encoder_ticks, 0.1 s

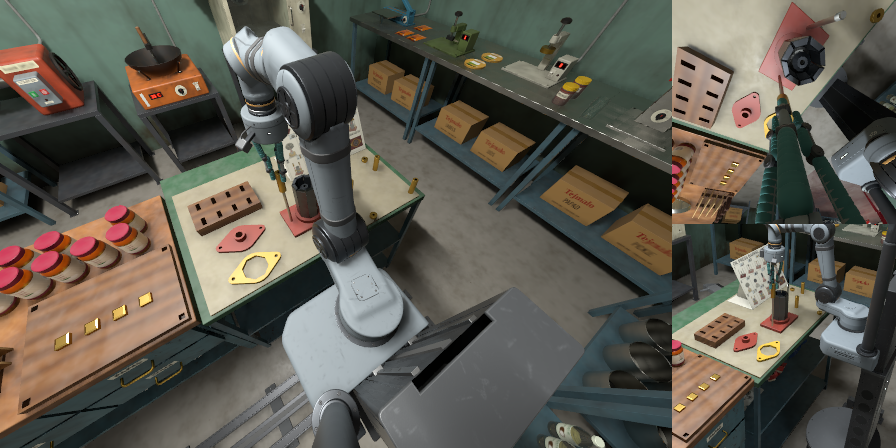R joints 10 -12 5 99 -25 91 -9, 507 -5 268, -1 3 -100, -28 -96 -3, 22. Torso joints 725. Base. Camera -1 130 747, 46 -31 -83, -56 -83 0
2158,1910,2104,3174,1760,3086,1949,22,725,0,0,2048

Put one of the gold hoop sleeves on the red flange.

2148,1909,2091,3198,1756,3058,1975,15,725,0,0,2048
